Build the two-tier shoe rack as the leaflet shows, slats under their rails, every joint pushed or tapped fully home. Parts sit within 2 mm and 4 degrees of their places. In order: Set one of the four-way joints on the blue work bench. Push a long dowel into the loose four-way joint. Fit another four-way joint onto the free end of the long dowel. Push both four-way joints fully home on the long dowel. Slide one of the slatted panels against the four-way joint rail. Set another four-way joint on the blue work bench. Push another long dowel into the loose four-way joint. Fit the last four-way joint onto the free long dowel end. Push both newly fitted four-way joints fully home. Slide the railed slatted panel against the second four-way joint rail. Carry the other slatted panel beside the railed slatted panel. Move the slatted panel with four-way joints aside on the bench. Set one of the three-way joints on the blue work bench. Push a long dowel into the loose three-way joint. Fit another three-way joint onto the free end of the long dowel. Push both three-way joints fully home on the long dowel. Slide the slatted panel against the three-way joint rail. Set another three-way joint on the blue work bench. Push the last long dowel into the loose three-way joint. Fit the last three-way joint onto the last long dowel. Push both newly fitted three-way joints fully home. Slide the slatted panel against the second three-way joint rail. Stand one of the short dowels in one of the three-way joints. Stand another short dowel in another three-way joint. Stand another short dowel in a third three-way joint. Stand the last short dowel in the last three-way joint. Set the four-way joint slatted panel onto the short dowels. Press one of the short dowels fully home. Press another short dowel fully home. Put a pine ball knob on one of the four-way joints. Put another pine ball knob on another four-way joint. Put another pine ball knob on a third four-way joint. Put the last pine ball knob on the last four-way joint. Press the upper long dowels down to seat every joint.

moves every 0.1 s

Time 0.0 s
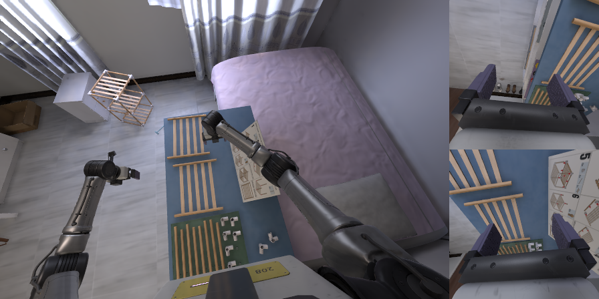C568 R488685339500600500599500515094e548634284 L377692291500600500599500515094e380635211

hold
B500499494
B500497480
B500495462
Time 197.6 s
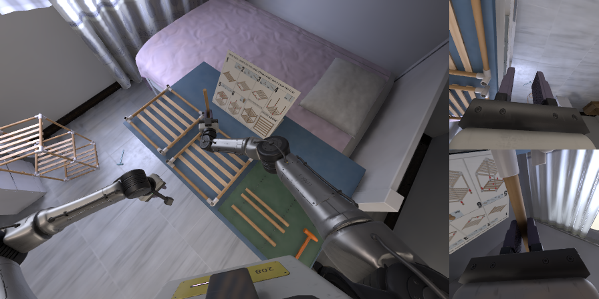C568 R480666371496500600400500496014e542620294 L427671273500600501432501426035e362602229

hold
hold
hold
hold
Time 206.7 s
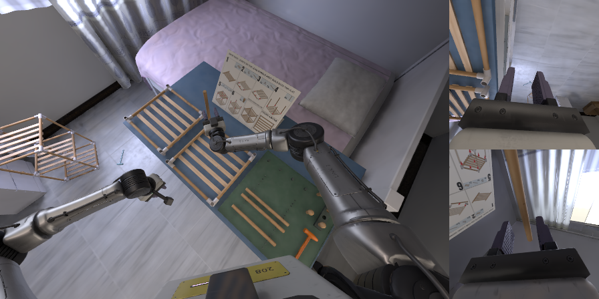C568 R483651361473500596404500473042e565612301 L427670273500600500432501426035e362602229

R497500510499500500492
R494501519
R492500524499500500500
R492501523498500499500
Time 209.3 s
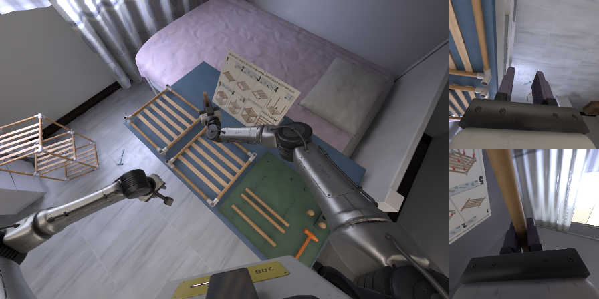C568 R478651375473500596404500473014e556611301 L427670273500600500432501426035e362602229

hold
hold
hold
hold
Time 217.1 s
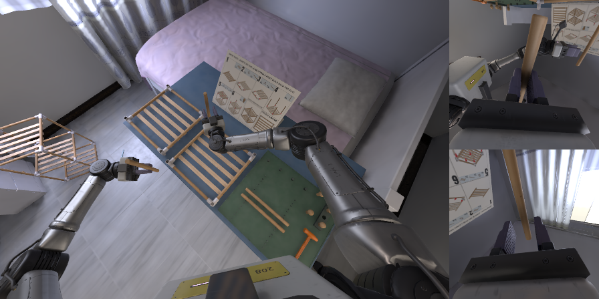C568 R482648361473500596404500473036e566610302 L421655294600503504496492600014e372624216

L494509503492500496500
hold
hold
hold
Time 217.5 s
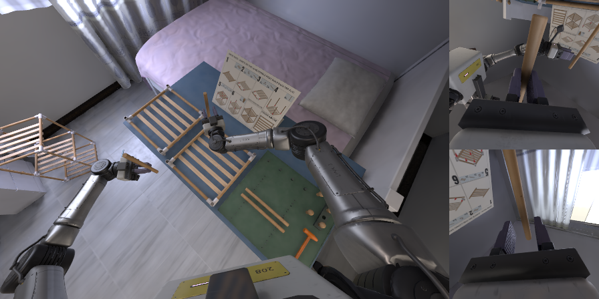C568 R482648361473500596404500473036e566610302 L419657295600500504496500600014e373626218

hold
L501501500
hold
hold
hold
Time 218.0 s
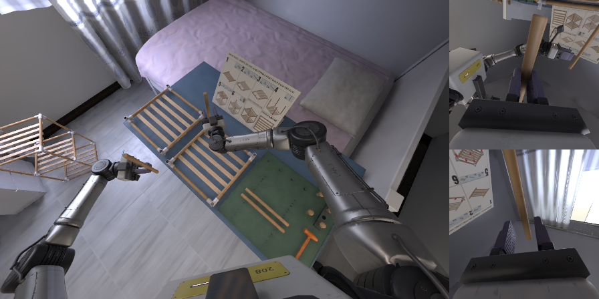C568 R482648361473500596404500473036e566610302 L419657295600500504496500600014e373626218

L510502512499500506500
L520505524499500513500
L525506531499500515500e504496526
L524508529499500515500
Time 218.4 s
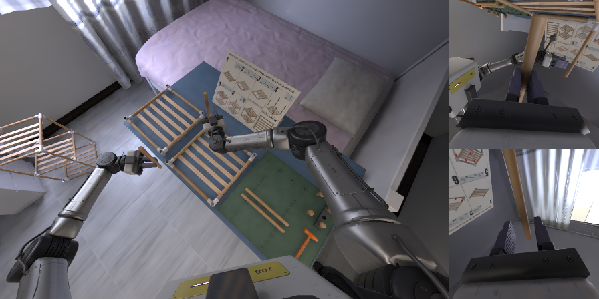C568 R482648361473500596404500473036e566611302 L427659303599514504496500600014e375625225

L519513523499500513500
L514517517499500511500
L508514510
L503508504
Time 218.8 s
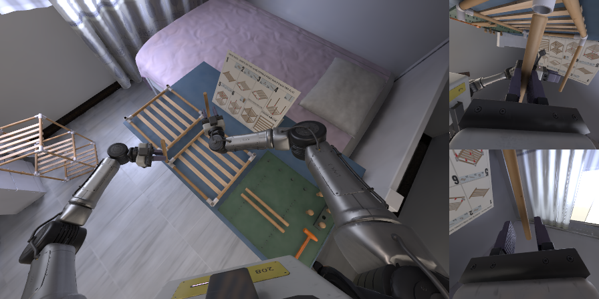C568 R482648361473500596404500473036e566611302 L433665311596529503496501600014e378626232

L502504500
L503502499
L501501500501500496500
L496500500501500491500
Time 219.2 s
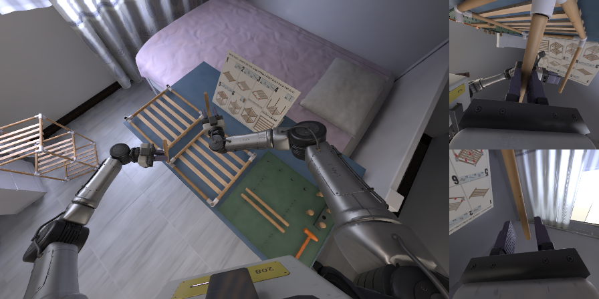C568 R482648361473500596404500473036e566611302 L434666311596528504496500600014e379627233

L494500499501500489500
L493501499501500490500
L493501500500500490500
L493501500500500490500
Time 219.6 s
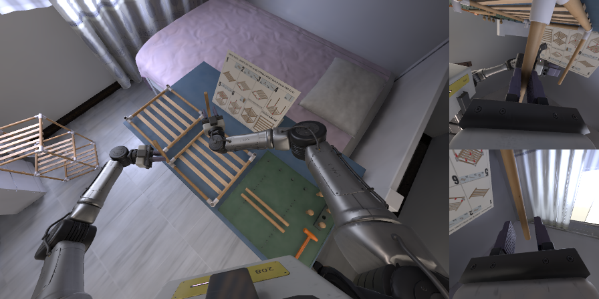C568 R482648361473500596404500473036e566611302 L431666311599512504496500600014e383630233

L493500500501500490500
L493501500501500491500
L496501501500500494500
L499500501500500498500
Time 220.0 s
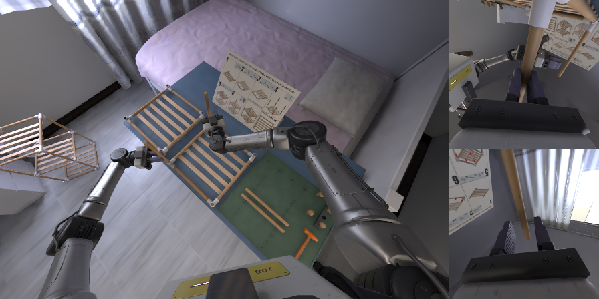C568 R482648361473500596404500473036e566611302 L428667311600500504496500600014e386632235

hold
hold
L500503500
L500506500
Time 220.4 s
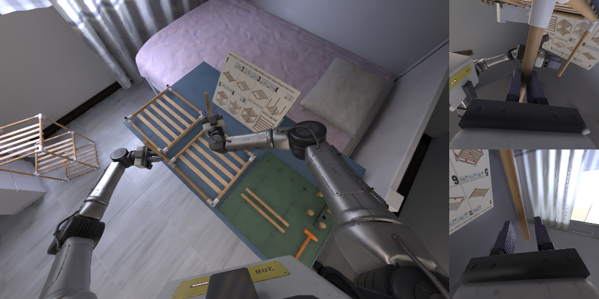C568 R482648361473500596404500473036e566611302 L428667311600499504496500600014e386632235

L500509500
R501501500 L500511499
L501512499
hold
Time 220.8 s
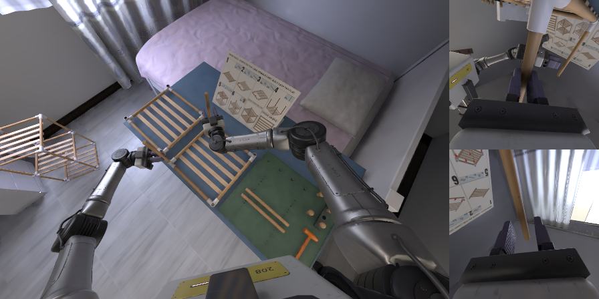C568 R482648361473500596404500473036e566611302 L427668311600498504497501600014e388633236

hold
hold
L501511498
L501514498
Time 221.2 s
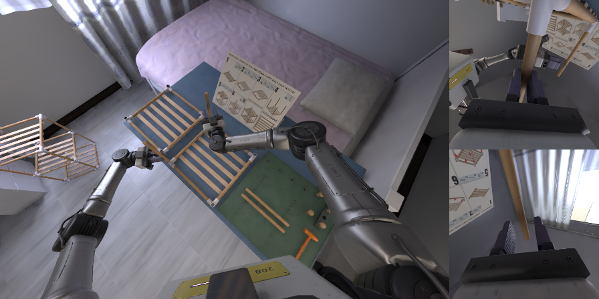C568 R482648361473500596404500473036e566611302 L427669311600498504497501600014e388633237

L502516498
L502516498
L501513498
hold
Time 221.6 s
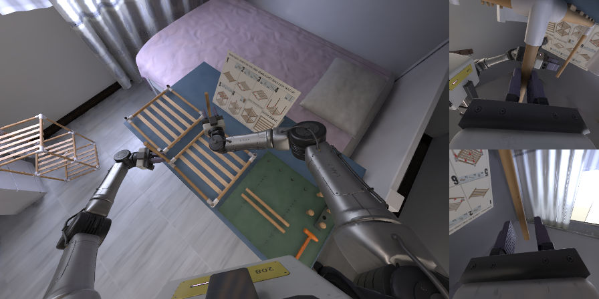C568 R482648361473500596404500473036e566611302 L427671311600498504496501600015e390634238

hold
hold
L501500499500500500500
hold
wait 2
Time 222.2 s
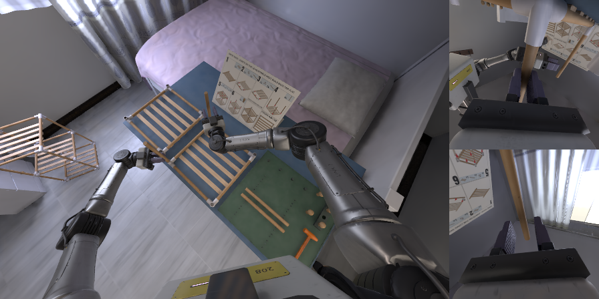C568 R482648361473500596404500473036e566611302 L428671311600498504496501600014e390634238

hold
L500502500500500500522
L500505500500500501500
L500508499500500502500
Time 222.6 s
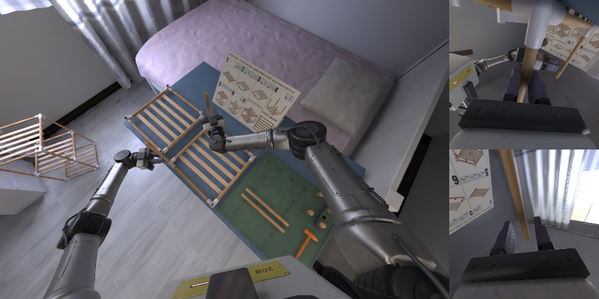C568 R482648361473500596404500473036e566611302 L428673311600499504496501600024e390634238

L501506499501500502500
hold
hold
hold
hold
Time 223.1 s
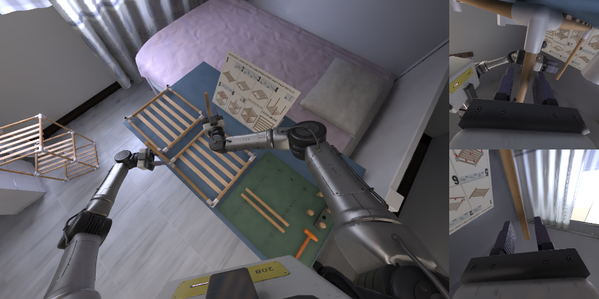C568 R482648361473500596404500473036e566611302 L428673311600500504496500600036e390634238

R512507482486501512492 L485497499
R523514463473503523500 L471493499
R529518454468506528500 L465491497
R528517453468509529500e540515482 L468492497
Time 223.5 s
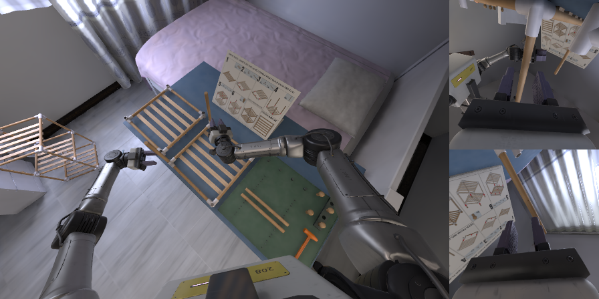C568 R491654346475526593409460486028e578615297 L416671310600500504496500600036e388632239

R529517454468512528500e536515480 L479495499
R529517454468515527500e534517478
R530517452469518526500e531519475
R530517451469521524500e529518473
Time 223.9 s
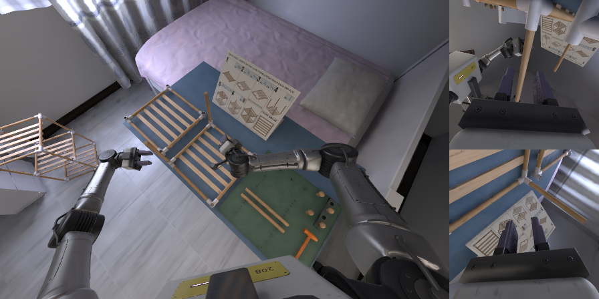C568 R503661325478556580434431530028e593622288 L413670310600500504496500600036e387630240

R529516452469524522500e526517472
R529516452470526520500e524517470
R530516452471528518500e522516469 L500500500
R530516451471530515500e521515468
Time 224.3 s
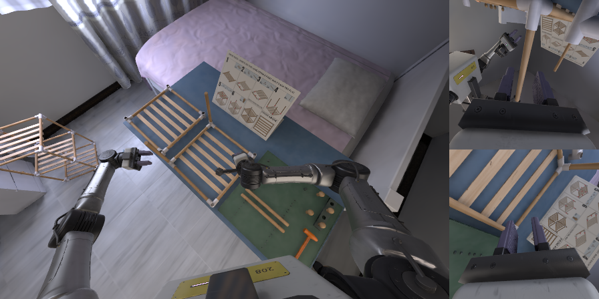C568 R516667304484581557476441577028e603629275 L413670310600500504496500600036e387630240

R530516451472532513500e519514468
R529516451473534510500e518513467
R530516450474536507500e516512466
R530515451475536504500
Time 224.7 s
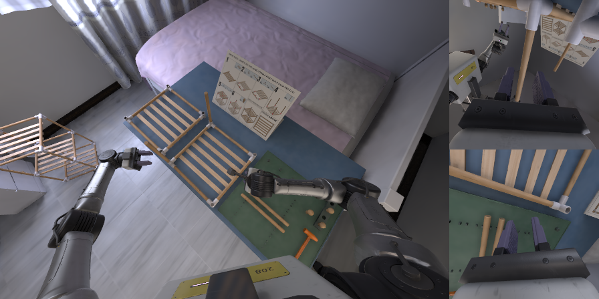C568 R528674282493596528528476593028e611635260 L413670310600500504496500600036e387630240

R528516453476535501500
R526517457479533499500
R518521469485525498500
R510522482490516498500
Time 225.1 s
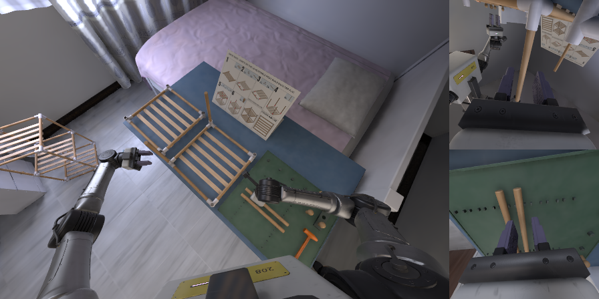C568 R537682266499600502565499576028e616637247 L413670310600500504496500600036e387630240

R504515493495508499500
hold
hold
hold
hold
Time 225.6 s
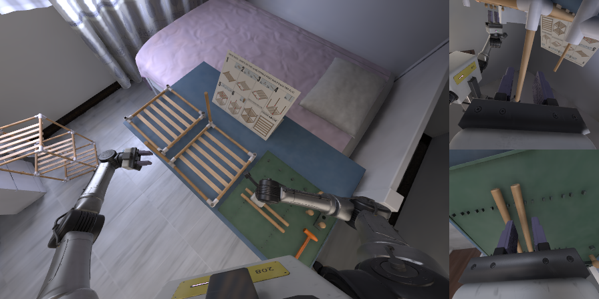C568 R537684265500600500568500573028e617638244 L413670310600500504496500600036e387630240

hold
hold
R504508495500500500497
R508515490
R511519487
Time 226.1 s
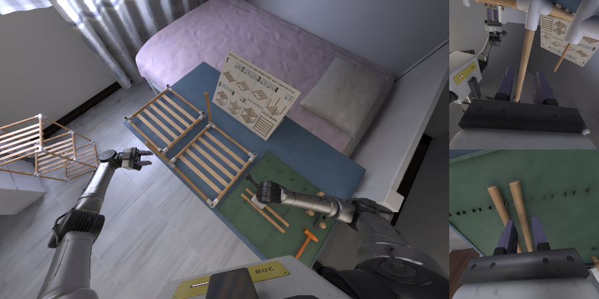C568 R539688263500600500568500573028e618638242 L413670310600500504496500600036e387630240

R511518488
R506516493
R502513498500500500475
R500507500
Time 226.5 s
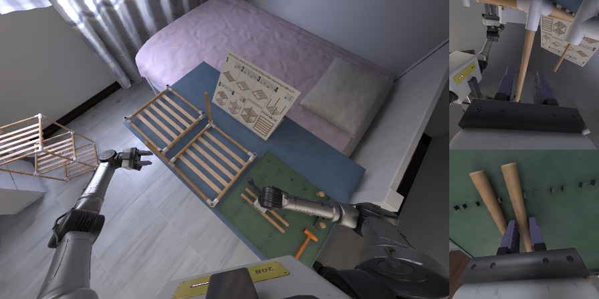C568 R542694260500600500568500573016e620637239 L413670310600500504496500600036e387630240

R500503500
R500502500
hold
hold
R500489500
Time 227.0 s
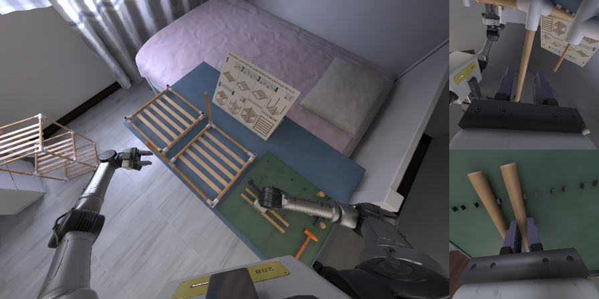C568 R542695260500600500568500573014e620637239 L413670310600500504496500600036e387630240

R500475501500502501500
R500467505499509505500
R500468510498517510500
R500473513496525516500
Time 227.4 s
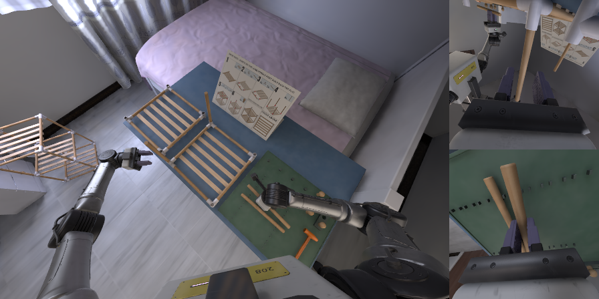C568 R542683262492600499577507564014e624634239 L413670310600500504496500600036e387630240

R500479516493531521500
R500483518490533522500
R500485520488532522500e520479490
R500486521485531522500
